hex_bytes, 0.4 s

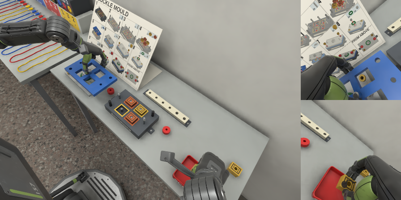R 175 549 119, -1 100 0, 67 0 74, 27, tips 15 26 124, 24 68 125, 7 68 125, -10 42 56, -22 42 51. L -218 533 537, -10 99 -11, -67 -15 -73, 65, tips 15 -7 125, 24 -87 125, 7 -87 125, -10 -43 56, -22 -42 51. Base. Camera 649, 4 82 57, 100 -4 0

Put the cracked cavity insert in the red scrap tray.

7D57FC9A0800800800E078008008008008008008008008008008008008008008007FF7FA8028008008007A4800800800800800800800800800800800800800800800800800800
